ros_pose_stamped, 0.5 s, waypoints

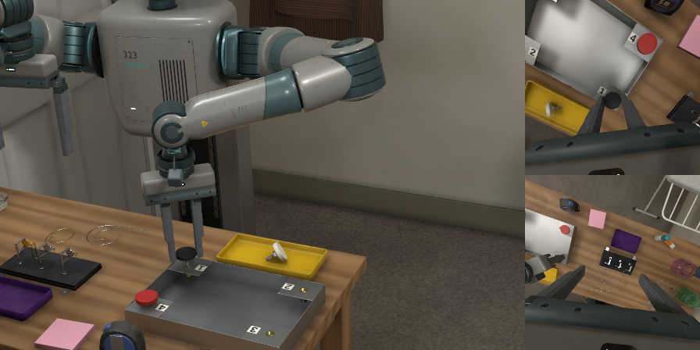R 602 -52 292, 0 0 -100, 0 -100 0, 128. L 557 204 69, 0 0 -100, 48 -88 0, 39. Camera 1881 756 904, -86 -26 -43, -26 96 -5
right_pose: {position: {x: 0.6021, y: -0.0518, z: 0.2924}, orientation: {x: 1.000, y: -0.001, z: -0.001, w: 0.001}}
right_gripper: {position: 0.1280}
left_pose: {position: {x: 0.5569, y: 0.2036, z: 0.0692}, orientation: {x: -0.969, y: -0.246, z: -0.001, w: 0.001}}
left_gripper: {position: 0.0391}

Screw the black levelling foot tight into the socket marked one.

right_pose: {position: {x: 0.6020, y: -0.0520, z: 0.2924}, orientation: {x: 1.000, y: -0.001, z: -0.001, w: 0.001}}
left_pose: {position: {x: 0.5563, y: 0.2029, z: 0.0690}, orientation: {x: -0.930, y: 0.366, z: -0.002, w: -0.001}}
left_gripper: {position: 0.0371}
